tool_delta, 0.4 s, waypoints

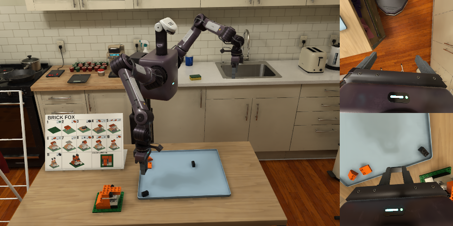R -141 915 1216, 0 100 0, -25 0 -97, 31. L 401 639 1839, 0 100 0, 30 0 95, 110. Base. Camera 993, -1 44 90, 100 2 0

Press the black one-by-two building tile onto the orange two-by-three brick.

R454631452500500477469 L500499500 B500500500
